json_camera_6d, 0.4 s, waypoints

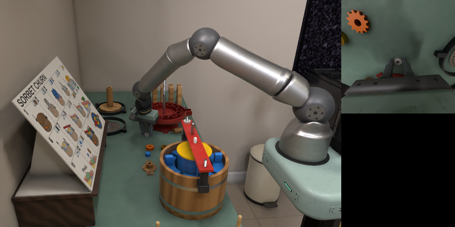R -106 86 1294, 5 81 58, -93 -18 32, 26. Base. Camera 632, 3 -91 -41
{"arm": {"position": [-0.106, 0.086, 1.294], "rotation": [-0.365, 0.556, -0.746, -0.930, -0.178, 0.322], "gripper": 0.026}, "base": [0.000, 0.000, 0.000]}

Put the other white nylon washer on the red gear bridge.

{"arm": {"position": [-0.106, 0.076, 1.290], "rotation": [-0.365, 0.557, -0.746, -0.930, -0.179, 0.322], "gripper": 0.001}, "base": [0.000, 0.000, 0.000]}
